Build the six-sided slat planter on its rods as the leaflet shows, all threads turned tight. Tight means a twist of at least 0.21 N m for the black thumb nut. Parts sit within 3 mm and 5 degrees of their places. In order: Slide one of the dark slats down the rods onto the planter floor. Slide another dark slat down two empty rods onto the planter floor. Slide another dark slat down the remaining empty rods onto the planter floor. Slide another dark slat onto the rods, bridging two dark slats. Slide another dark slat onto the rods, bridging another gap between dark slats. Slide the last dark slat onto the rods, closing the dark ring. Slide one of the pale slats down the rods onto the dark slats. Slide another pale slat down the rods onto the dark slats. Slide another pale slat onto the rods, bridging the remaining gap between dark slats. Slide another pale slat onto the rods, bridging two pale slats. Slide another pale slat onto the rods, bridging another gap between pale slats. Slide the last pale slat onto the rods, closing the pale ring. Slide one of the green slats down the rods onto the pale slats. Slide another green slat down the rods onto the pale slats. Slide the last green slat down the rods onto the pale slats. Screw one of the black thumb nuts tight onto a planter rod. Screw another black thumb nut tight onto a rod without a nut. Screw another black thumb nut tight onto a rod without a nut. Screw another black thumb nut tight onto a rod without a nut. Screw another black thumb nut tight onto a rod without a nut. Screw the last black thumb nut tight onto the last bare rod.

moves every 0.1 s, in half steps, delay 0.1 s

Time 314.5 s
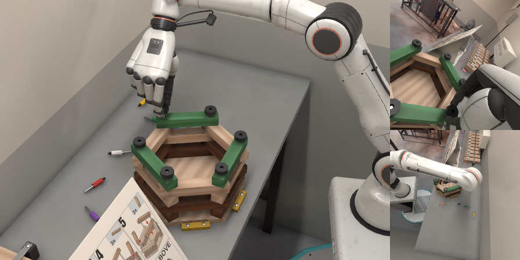C541 R481695493500600499467499406012t522543677i522588678m509564589r486560580l469559572e576632475

R502508499
R502506499
R502506499
R502506499
hold
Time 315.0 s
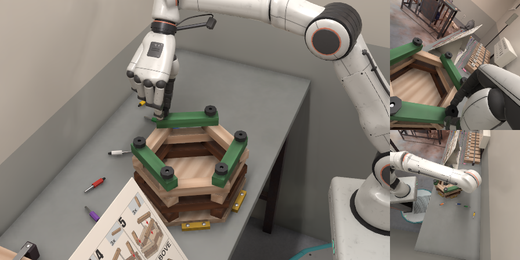C541 R481698493500600498467498406012t522543677i522588678m509564589r486560580l469559572e576632475

R502498499
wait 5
R501498497t502513497i502486496
R501498496498500501500t501505499i501495499
R500496494496500501500t500499500i500501500
R502496489495500504500
R513496476t500500499i499503500
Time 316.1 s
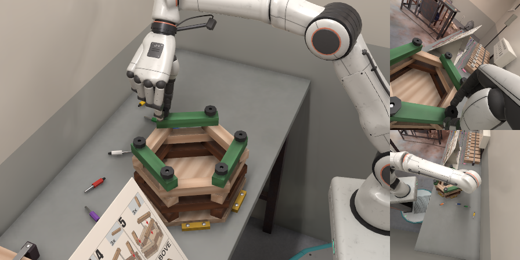C541 R481698492499600496467496406015t522540677i523588678m509564589r486560580l469559572e576632475

R523498464t500501499i499503500
R514498452498500501500t502501499i500506500m500499502r500499501l500499501
R498498448i500505500m500498507r500500505l501497504
R474498458t499506499m500499505r500499505l501497508
R458498477t498506499i499501500m500498510r500498510l501498506
